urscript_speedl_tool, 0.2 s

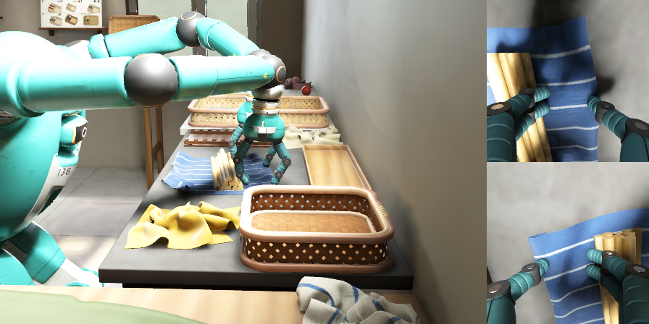R 38 372 1170, -6 100 0, -100 -6 5, 47, tips 0 -33 146, 12 31 146, -12 31 147. L 24 372 1318, -6 100 0, 100 6 -6, 47, tips 0 34 146, 12 -30 147, -12 -31 147. Base. Camera 391, 0 27 96, 100 0 0

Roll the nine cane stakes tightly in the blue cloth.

speedl(in_tool([-0.001, -0.009, 0.001, -0.02, 0.00, 0.00]), a=5) # right
rq_move(190) # right
set_thumb([0.000, 0.048, -0.013]) # right
set_index([0.000, -0.034, -0.005]) # right
set_middle([0.000, -0.034, -0.005]) # right
speedl(in_tool([0.001, 0.008, 0.001, 0.05, -0.02, 0.00]), a=5) # left
rq_move(173) # left
set_thumb([0.000, -0.007, 0.002]) # left
set_index([0.000, 0.008, 0.000]) # left
set_middle([0.000, 0.005, 0.000]) # left
set_base([0.000, 0.000, 0.00])
